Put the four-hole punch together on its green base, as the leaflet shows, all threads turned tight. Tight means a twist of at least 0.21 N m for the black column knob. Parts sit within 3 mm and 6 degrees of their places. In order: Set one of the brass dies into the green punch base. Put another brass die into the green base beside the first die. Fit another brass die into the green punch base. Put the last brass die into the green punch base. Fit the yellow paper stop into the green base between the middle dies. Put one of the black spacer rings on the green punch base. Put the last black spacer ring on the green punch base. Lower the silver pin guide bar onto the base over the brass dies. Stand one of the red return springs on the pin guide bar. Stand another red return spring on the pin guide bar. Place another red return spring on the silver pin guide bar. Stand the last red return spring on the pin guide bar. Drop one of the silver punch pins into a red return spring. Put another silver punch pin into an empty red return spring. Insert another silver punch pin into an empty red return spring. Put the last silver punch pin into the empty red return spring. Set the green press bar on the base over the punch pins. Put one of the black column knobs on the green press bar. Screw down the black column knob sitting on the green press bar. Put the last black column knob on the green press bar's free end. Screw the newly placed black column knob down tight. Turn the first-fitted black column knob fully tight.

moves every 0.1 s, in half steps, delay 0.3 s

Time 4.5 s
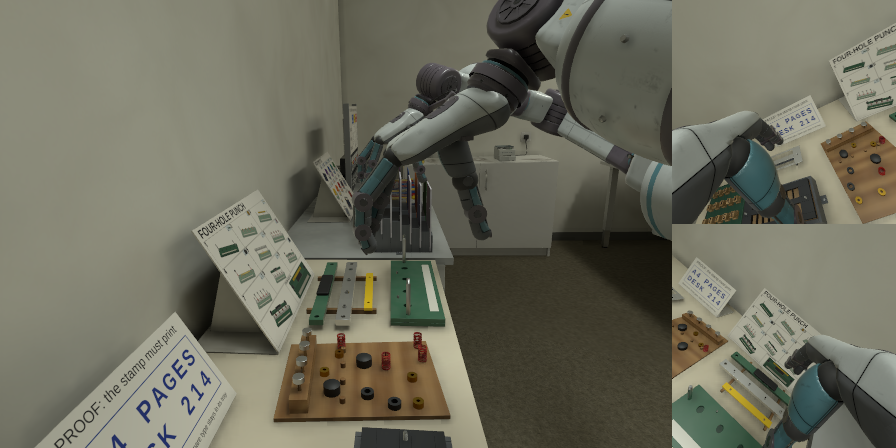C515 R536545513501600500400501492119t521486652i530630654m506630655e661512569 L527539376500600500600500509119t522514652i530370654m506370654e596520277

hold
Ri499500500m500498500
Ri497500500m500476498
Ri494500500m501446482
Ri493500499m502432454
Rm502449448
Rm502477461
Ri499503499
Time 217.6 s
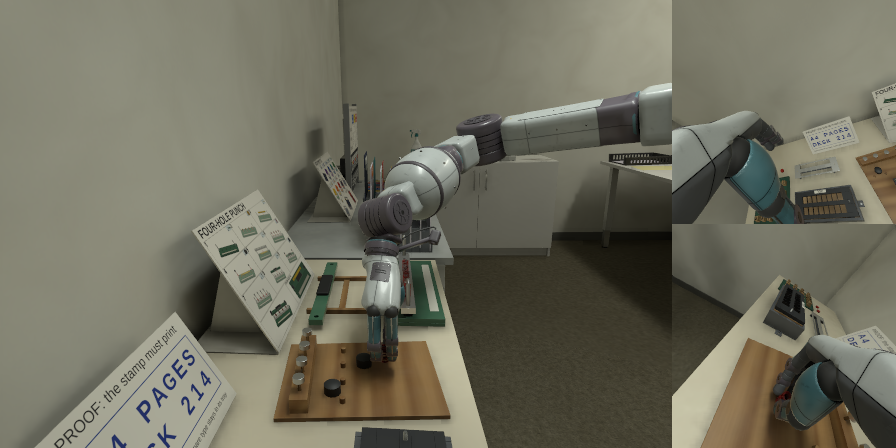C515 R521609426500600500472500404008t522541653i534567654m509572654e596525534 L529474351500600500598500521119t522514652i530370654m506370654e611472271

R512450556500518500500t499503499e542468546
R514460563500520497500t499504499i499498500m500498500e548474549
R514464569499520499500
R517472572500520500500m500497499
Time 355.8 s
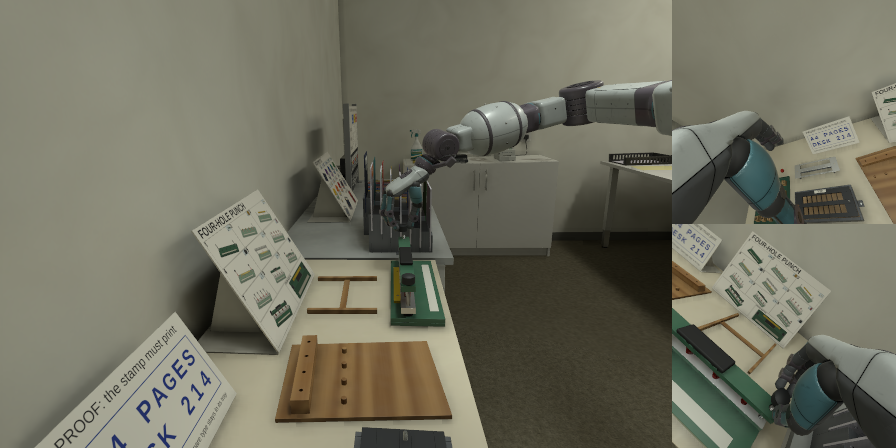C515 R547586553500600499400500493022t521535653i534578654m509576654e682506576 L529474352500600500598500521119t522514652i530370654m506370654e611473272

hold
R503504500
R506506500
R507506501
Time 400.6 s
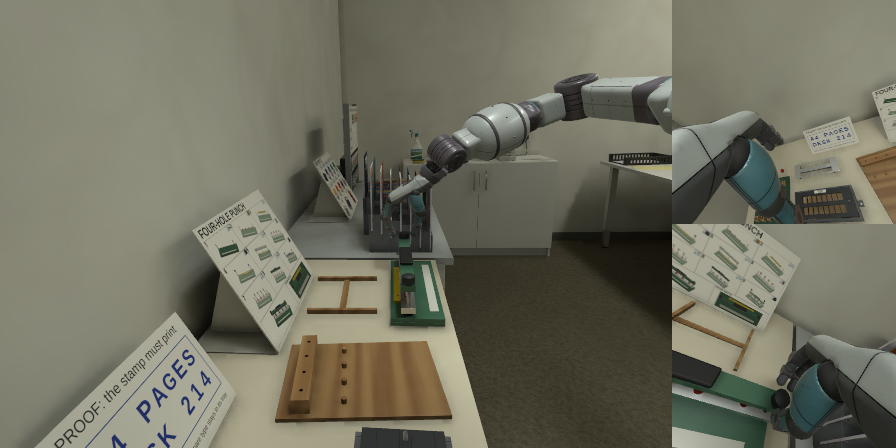C515 R549591553501600501404501527037t521529653i534586654m509587655e679501575 L529474351500600500598500521119t522514652i530370654m506370654e611473271

R499498501499448501500
R500500503499448501500
R499502501499448499500
R499502501499444499500
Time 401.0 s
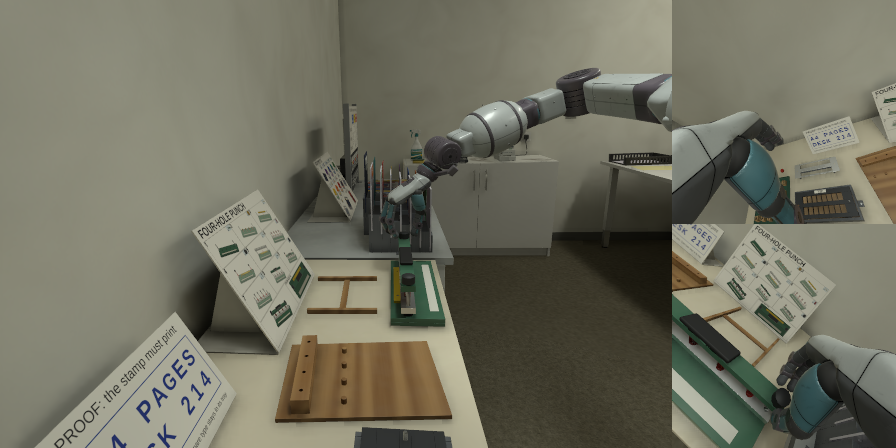C515 R549591553501600501400501494037t521529653i534586654m509587655e680498575 L529474351500600500598500521119t522514652i530370654m506370654e611473272

R499500499499438499500
R499500499500436500500
R499500499499448501500
R500500500499474499500
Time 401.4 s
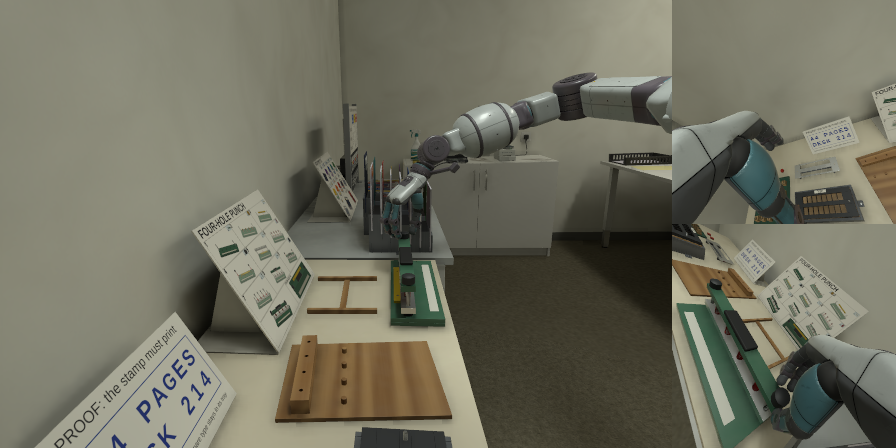C515 R549591553500600501412500452037t521529653i534586654m509587655e677502575 L529474352500600500598500521119t522514652i530370654m506370654e611473272

R500500500
hold
Rt500502501i500498501m500496500
Rt500504501i500496501m500495500
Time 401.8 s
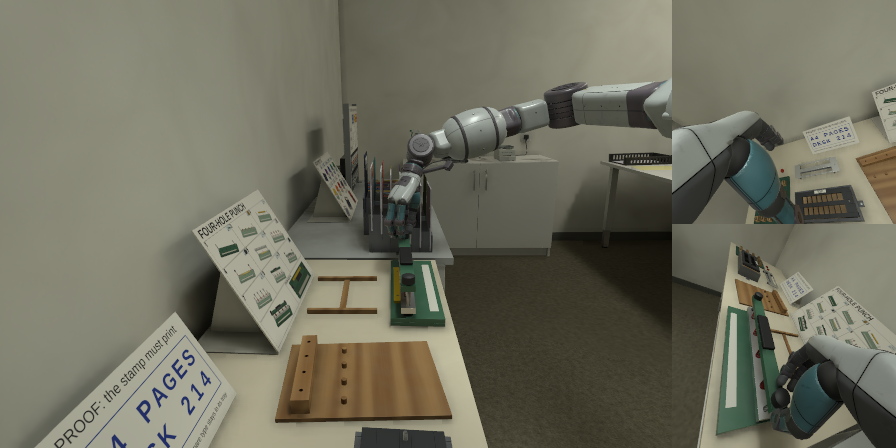C515 R549591553499600500434500425037t521529653i534586654m509587655e671507575 L529474352500600500598500521119t522514652i530370654m506370654e611473272

Rt500504500i500495500m500495500
Rt500506500i500493500m500494500
Rt500505500
Rt500504500i500497500
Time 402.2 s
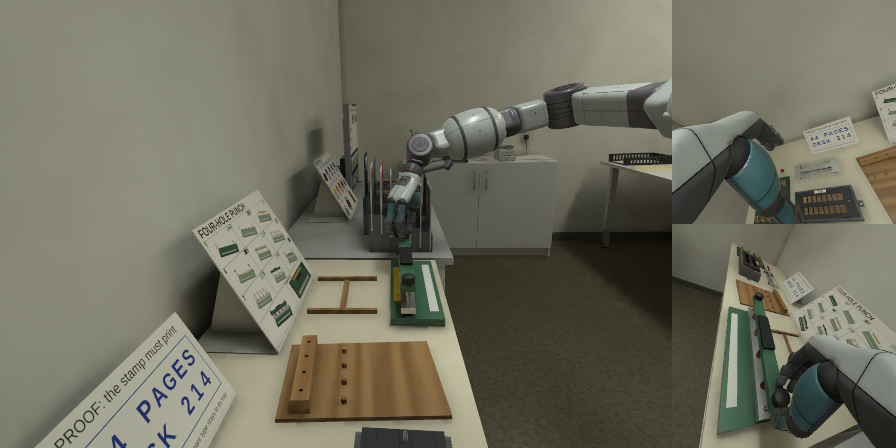C515 R549591553500600500434500425034t521530654i534585655m509584655e671507575 L529474351500600500598500521119t522514652i530370654m506370654e611473272

Rt500502499m500499499
Rt501506498i499496498m499498498
R500500500500514500500t501507498
R500500500500540500500
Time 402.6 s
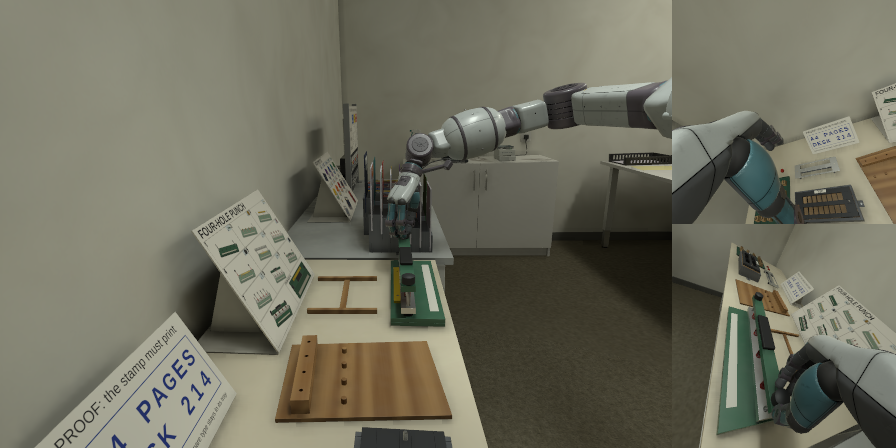C515 R549591553500600500434500425024t521535654i534580655m509579655e671507575 L529474351500600500598500521119t522514652i530370654m506370654e611473272

R501500501500558500500t501510497i499495498m500497499
R500500500500562500500t501511497i499493498m500496499
R500500500499558501500
R499498499500554503500t502511497i499492498m500495499
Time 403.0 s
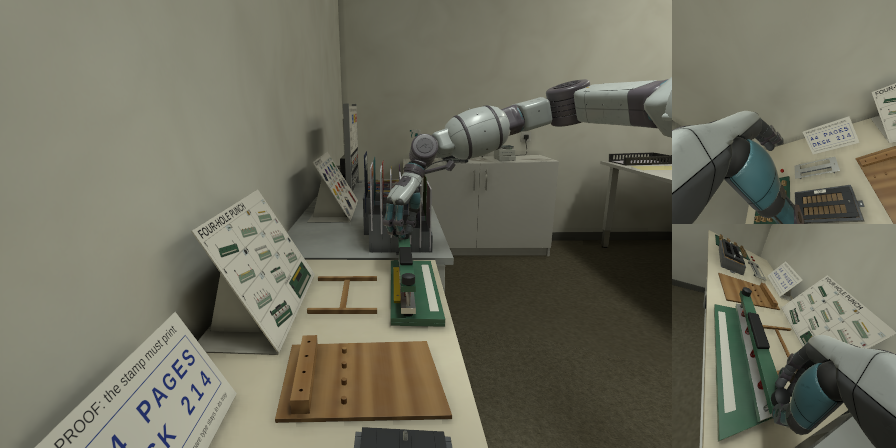C515 R549591553500600500425501434022t521536653i534579654m509578653e673505575 L529474352500600500598500521119t522514652i530370654m506370654e611473272

R499500499500552503500e514484500
R500500500501550501500t502512497m500496499
R500498500500552500500
R499500499500552500500
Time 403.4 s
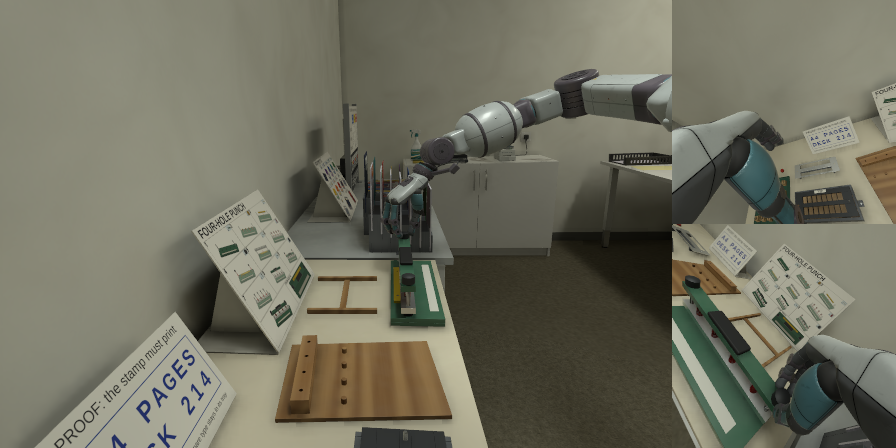C515 R549592553501600500403501476021t521536653i534578654m509577653e678499575 L529474352500600500598500521119t522514652i530370654m506370654e611473272

R499500499499554501500e501514501
R499498499501554501500
R497498500501564501500
R497500500500578500500
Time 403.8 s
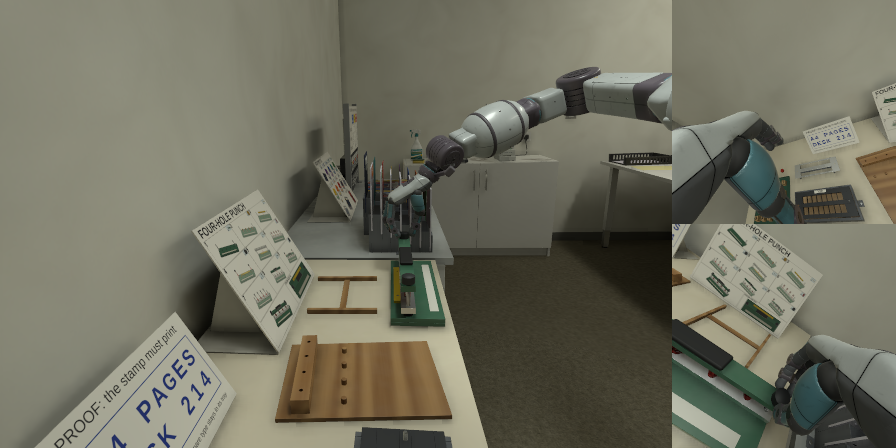C515 R549592553501600500401501513021t520536653i534578654m509577654e680498575 L529474351500600500598500521119t522514652i530370654m506370654e611473272

R497500500500590500500
R497500500501600499500
R497500500501608499500
R496500502500610497500
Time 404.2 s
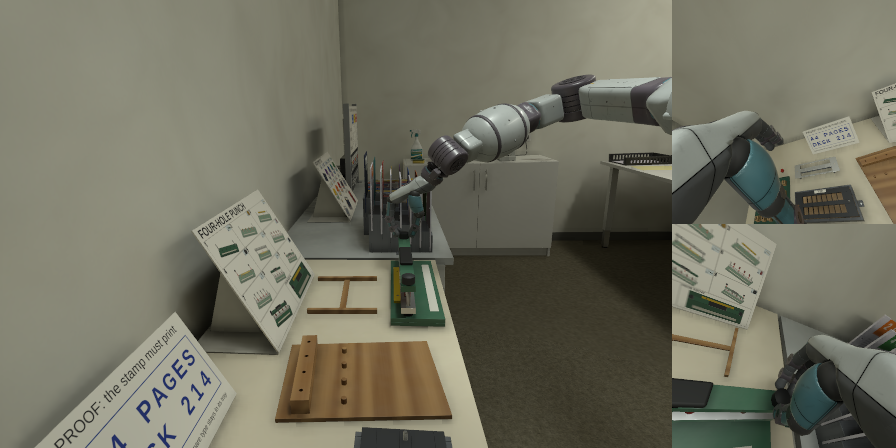C515 R549592553499600499420500560021t520536653i534578654m509577654e676502575 L529474352500600500598500521119t522514652i530370654m506370654e611473272

R497500503501610496500t504512497i499495499m500498499e393572470
R499500501501610496500
R497498500501594496500t503508499i499498500m500499500
R497500500501552496500t500502500i500500499m500499500
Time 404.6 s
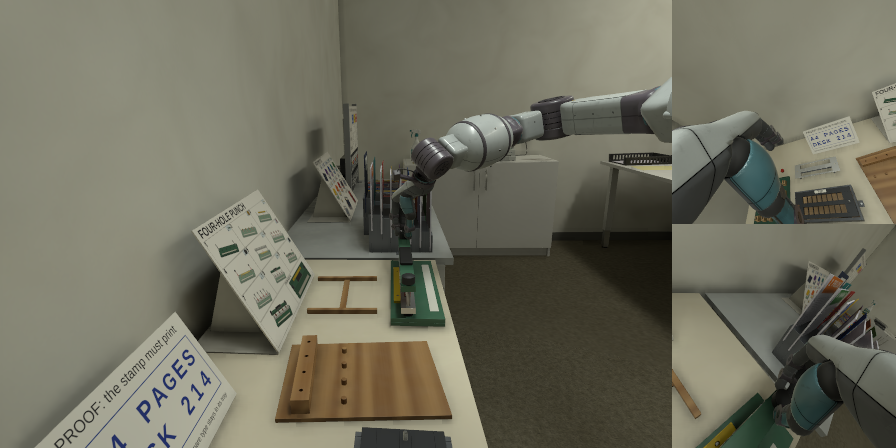C515 R549591553498600499484501599021t519535653i534577654m509576653e661515573 L529474351500600499598500521119t522514652i530370654m506370654e611473272

R499500501501518496500t500499500i500501500m500501500
hold
Ri500502500m500501500
Rt501500500m500501500
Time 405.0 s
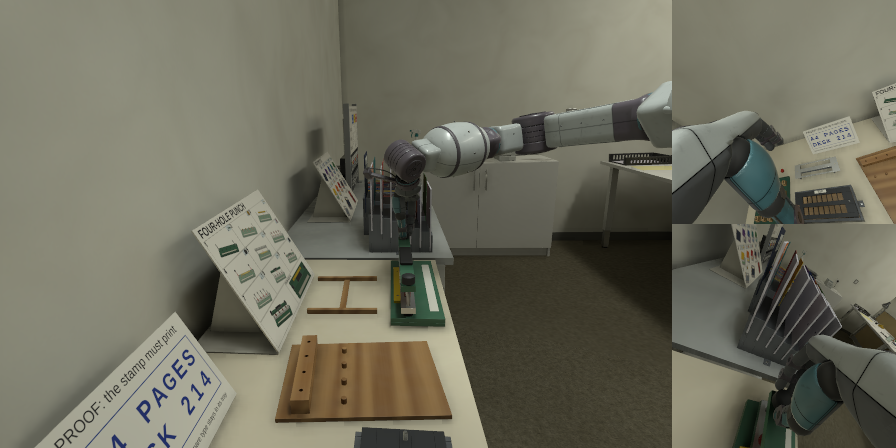C515 R549591553498600500536500593023t518534653i534577654m509577654e646525567 L529474351500600499598500521119t522514652i530370654m506370654e611473272

Rt501497500i500504500m500504500
Rt503495500i500507500m500509500
Rt503495500
Rt502499500i500505501m500505501
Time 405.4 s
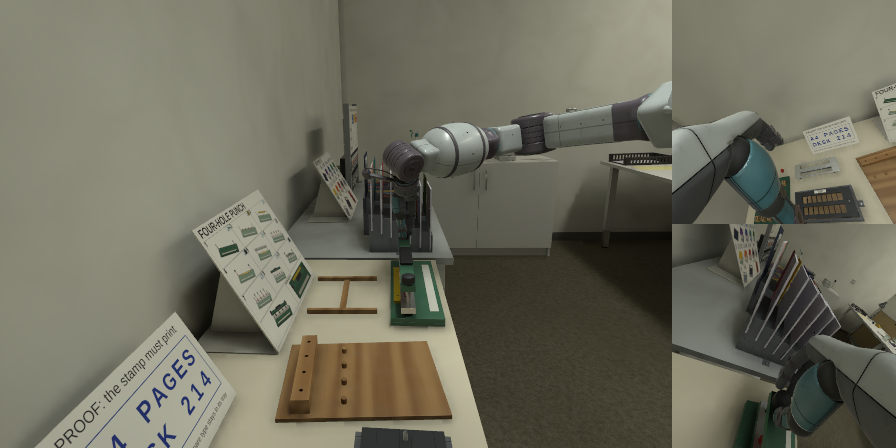C515 R548591553499600501537500593026t518532653i534579654m509578654e644526567 L529474352500600500598500521119t522514652i530370654m506370654e611473272

Rt501501500
hold
hold
hold
R500500500500458500500
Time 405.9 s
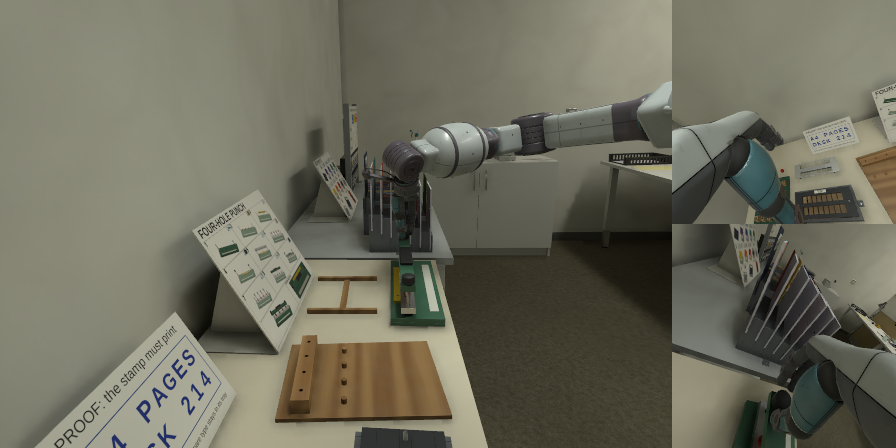C515 R549591553500600500537500593037t521529653i534587655m509587655e644526567 L529474352500600500598500521119t522514652i530370654m506370654e611473272

R500500500500414500500
R503498500500396500500
R503496500501394501500
R503498500500394503500
R500500500499394501500
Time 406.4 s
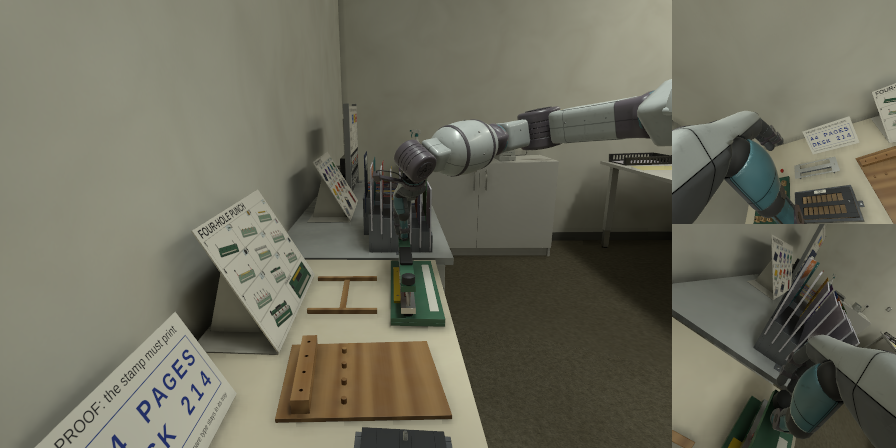C515 R548592553501600500499500600037t521529653i534587655m509587655e651522570 L528475352501600500598500521119t522514652i530370654m506370654e611473272

R500500500497398503500
R501498501497404503500e571444507
R501496501497416503500
R501498501497430503500
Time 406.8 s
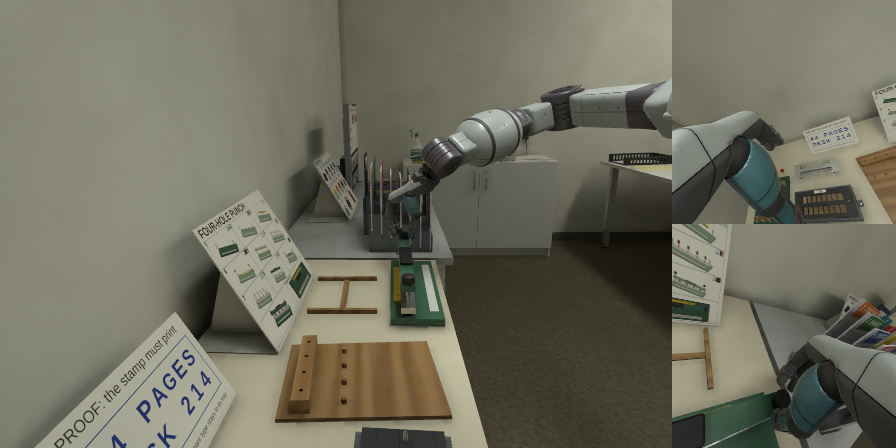C515 R548592553502600502430500571037t521529653i534587655m509587655e669509574 L529474352500600500598500521119t522514652i530370654m506370654e611473271

R501502501497438503500
R499500501497440503500e507480498
R499498501497444500500
R500498503497448500500
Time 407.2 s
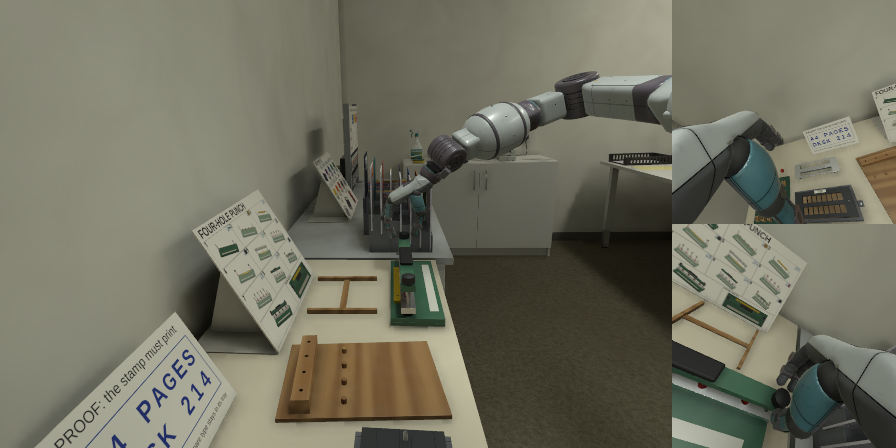C515 R549592553501600501402501522037t521529653i534587655m509587655e679500575 L529474352500600500598500521119t522514652i530370654m506370654e611473271

R499500501499450501500
R499500501499448501500
R499500501499446499500
R499500501499444499500
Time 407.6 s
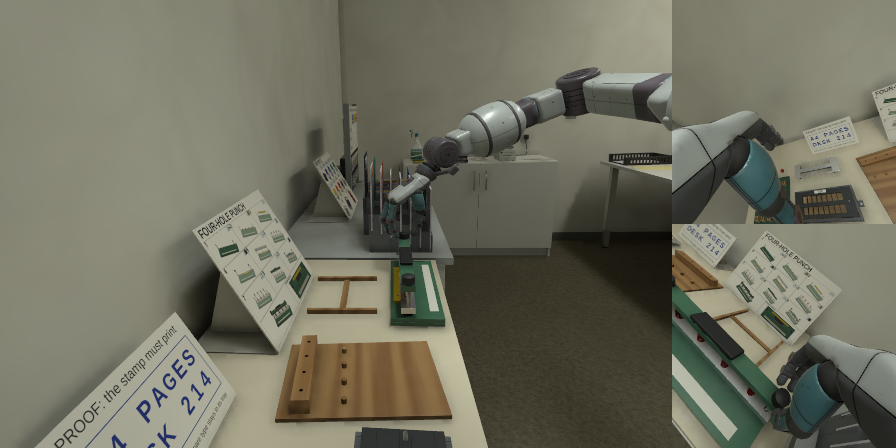C515 R549591553500600501402501482037t521529653i534587655m509587655e680498575 L529474351500600500598500521119t522514652i530370654m506370654e611473271

R497500500499442501500
R497500500500432500500
R500500500500418497500
R500502500499426499500
